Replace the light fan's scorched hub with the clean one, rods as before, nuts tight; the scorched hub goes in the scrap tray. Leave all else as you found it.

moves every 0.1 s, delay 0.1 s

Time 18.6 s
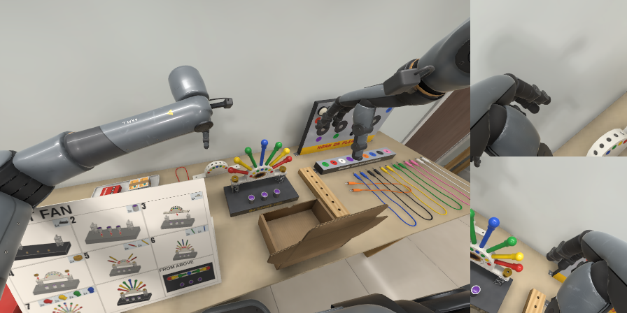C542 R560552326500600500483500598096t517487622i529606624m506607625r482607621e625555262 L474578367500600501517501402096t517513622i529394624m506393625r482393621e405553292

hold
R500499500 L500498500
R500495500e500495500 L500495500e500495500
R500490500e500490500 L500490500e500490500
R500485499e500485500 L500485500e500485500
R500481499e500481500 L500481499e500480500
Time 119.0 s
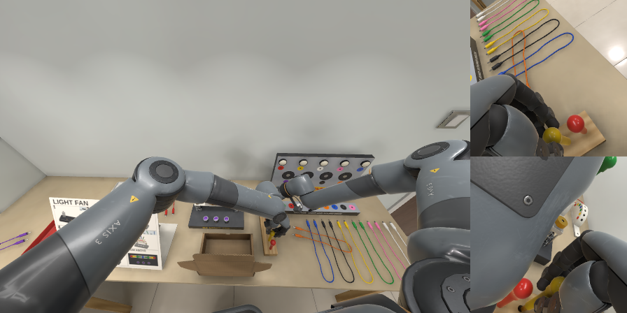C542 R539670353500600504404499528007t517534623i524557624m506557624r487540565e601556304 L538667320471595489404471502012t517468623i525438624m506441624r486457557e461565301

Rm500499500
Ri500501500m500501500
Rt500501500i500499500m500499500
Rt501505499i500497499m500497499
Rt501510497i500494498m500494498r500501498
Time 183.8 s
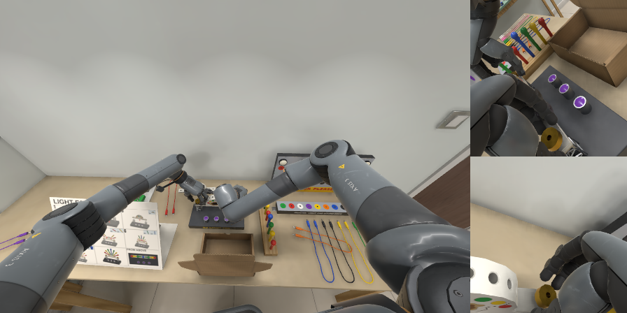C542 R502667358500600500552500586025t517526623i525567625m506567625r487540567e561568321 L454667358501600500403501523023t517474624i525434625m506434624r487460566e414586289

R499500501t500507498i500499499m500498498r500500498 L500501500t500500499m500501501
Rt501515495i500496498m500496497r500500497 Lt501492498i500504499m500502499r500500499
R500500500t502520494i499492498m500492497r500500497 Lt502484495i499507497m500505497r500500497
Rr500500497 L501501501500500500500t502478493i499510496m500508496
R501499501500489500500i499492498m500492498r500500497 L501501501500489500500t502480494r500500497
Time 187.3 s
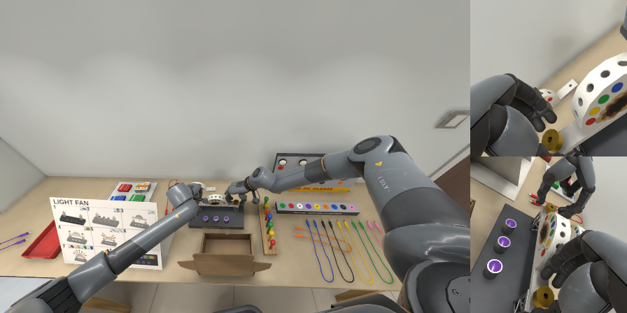C542 R501666358499600499414500552037t517521623i526573624m506575624r487541563e579558318 L454666358499600500477500403038t517481623i526426624m506427624r487458562e400603261

R502501501501543499500 L498500501500543498500r500501504
R502501500500539499500m500498500r500500502 L498500500500540499500
R502501500500538499500r500500501 L500499500499539500500
R501501500501538499500e481507505 L500499501499539499500
R499502500500538499500 L501500500499539499500
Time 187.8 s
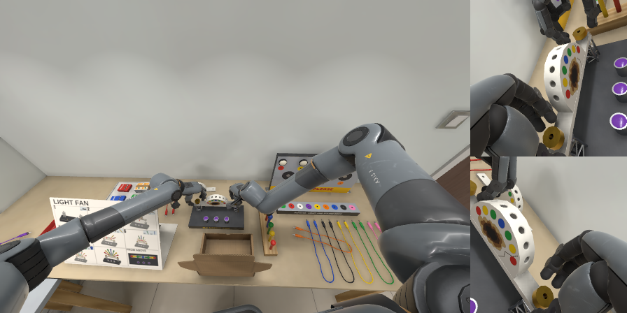C542 R502666358499600500478500597036t517520624i526573624m506573625r487540567e571558320 L454667358499600500415499448037t517480623i526426625m506427624r487460567e397588274

R497502501500542499500e472514505 L500501500499543499500
R498503501500550498500 L500501500499551499500
R499503501500542498500 L502500499499544498500
R499502499500521499500 L504500498499522498500
Lm500496501
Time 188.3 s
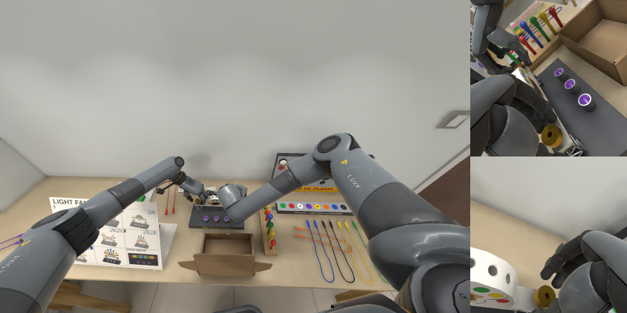C542 R502667358500600500550500586036t517521624i526573624m506573625r487540567e561565321 L453667358501600500402500521035t517480623i526426625m506430624r487460567e414587287

hold
R500500499 L504500498500501501500m500494502
Lm500493502
Lm500492502
R501500501
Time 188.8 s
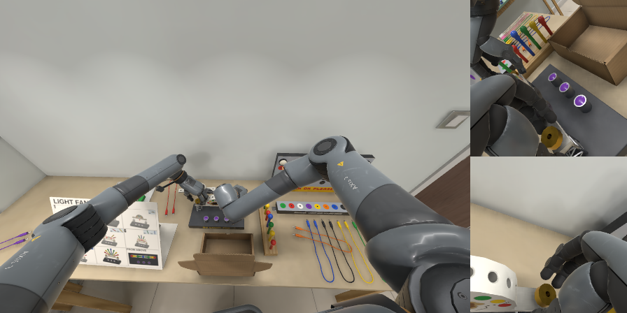C542 R502667358500600500552500586036t517521624i526573624m506573625r487540567e560566321 L453667359500600501403500523035t517480623i526426625m506430624r487460567e414587288

Lm500491501
R502499500
Lm500490501
Lm500490502
Lm500490502
Lm500489502
Rt500504500i500499501m500497500 Lt500497500i500502500m500497501
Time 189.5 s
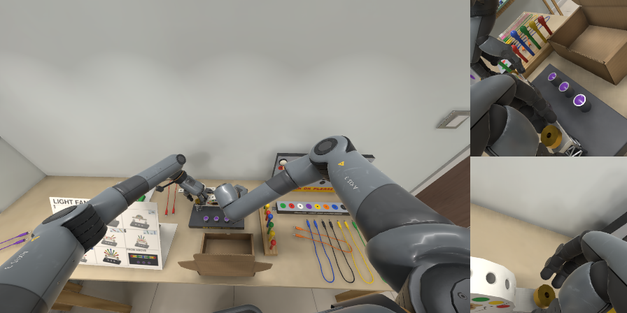C542 R502667358500600500552500586036t517521624i526573624m506573625r487540567e561565321 L453667359500600501403500523036t517480623i526426625m506429624r487460567e414587288

Rt500509500i499493501m500491500 Lt500492500i499508500m500506500
Rt500511500i499489500m500488500 Lt500488500i499511500m500510500
Rt500505500i499493500m500494500 Lt500498500i500501500m500501500
R500500501t500501499i500496499 L500500500t501492498i500503499m500503499r500500498
Rt501507498i500498499m500499499r500500499 L500500500t502485495i500504498m500505497r500500497
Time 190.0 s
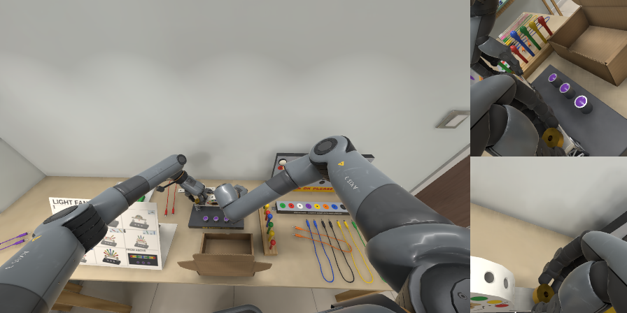C542 R502667358500600500551500586021t517527624i525565625m506564625r487540567e560565321 L454667358500600500403500523023t517473624i525433624m506435624r487460566e414587288

Rt501515495i500494498m500495497r500500497 Lt502480494i499509498m500508497
R500500500t502523493i499491497m500491496 Lr500500497
R501500500500496500500t502521493r500500497 L502499499500496500500t501482495i499508498m500508498r500500497
R501499501500477500500i499491497r500500497e510487501 L501500500500476500500
R501499501500456500500t503520494r500500497 L501500500500456501500t502482494r500500497
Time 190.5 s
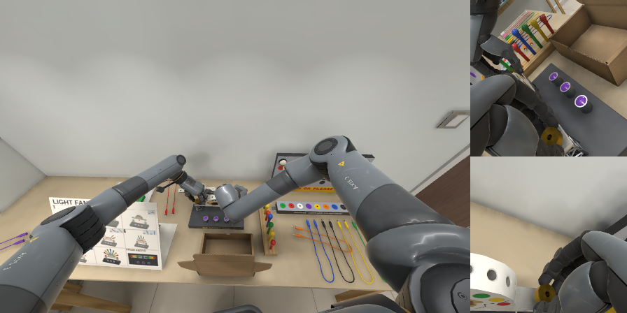C542 R502667358500600500539500592017t516529623i525563624m506562624r487540563e562563321 L453667358500600500400500508017t517470623i525436624m506438624r487460561e409588284

R501499500500451501500r500500497e528482497 L500500500500451501500m500507497
R501499500500455501500r500500497 L500500501501455500500
R501500500500458501500 L501501501501458500500r500499498e480508472
R500500500500459501500r500501498e527498492 L501500500501460500500
R500499501500461501500 L501499501501461499500e498526473
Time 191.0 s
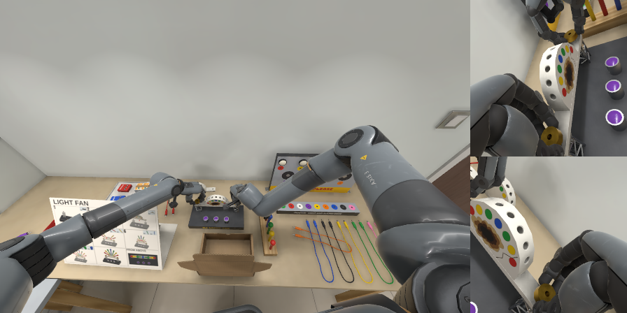C542 R502667358500600501458500591017t517530623i525564624m506563624r487540559e575558319 L454667358499600500427499432017t516470623i525436624m506437624r487459558e395591269

R500499501499460501500 L501500501501461499500r500499498
R499500501500454501500r500501499 L501500501500454500500
R499500501500448501500 L501500501500447501500
R500500501499443500500 L501499501500442501500
R501500501499440500500r500501499 L501499501500440501500
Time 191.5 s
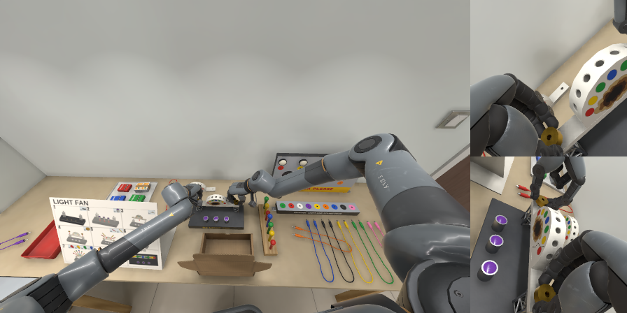C542 R502667358501600500403500523017t517529623i525563624m506562624r487542557e580562317 L454667358501600500507500400017t516470623i525436624m506437624r487458556e407611258

R501501501499440501500 L501499501500439502500e554522512
R501501501499442501500 L501499501500441502500
R500500501499461501500 L501498500500460502500t504482495r500499500
R500500500500483500500
L500499500499497501500
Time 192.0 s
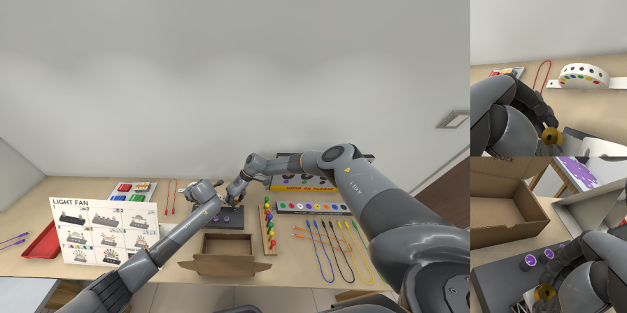C542 R502667358500600500416500446017t518530623i525564624m506563624r486543557e566570319 L454667358500600501577500436017t516470623i525436624m506437624r486457556e429618262

L501499500
R501500500
Rt500516495i499491498m500493498 Lt503485495i499507498
R500500500t500507498i500496499m500497499 L500499500t501494498i500503499m500503499
R500500500500501500500t500499500i500501500m500500499 L500499500500501500500t500501500i500499500m500499500
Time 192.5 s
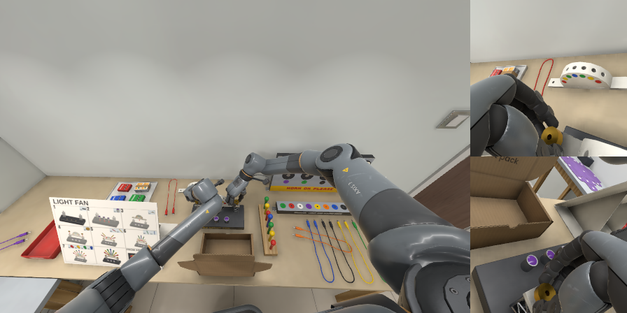C542 R502667358500600500416500446017t517530623i525565624m506563624r486543557e566570319 L454667359500600500577500436018t516470623i525435624m506436624r486457556e429618263

R500501500500502500500m500501500 L500499500500502500500t500501500
R500500500500504500500t500498500i500502500m500502500 L500499500500504500500t500501500i500498500m500498500
R500499500500521500500t500498500i500502500m500502500 L500499500500520500500t500502500i500498500m500498500
R500498500500541500500t500495500i500504500m500505500 L500498500499541500500t500504500i500495500m500495500e460492486
R500497499500554500500t500492500i501508500m500508500r500499505 L499498499499554499500t501508500i501494500m500493500r500501504
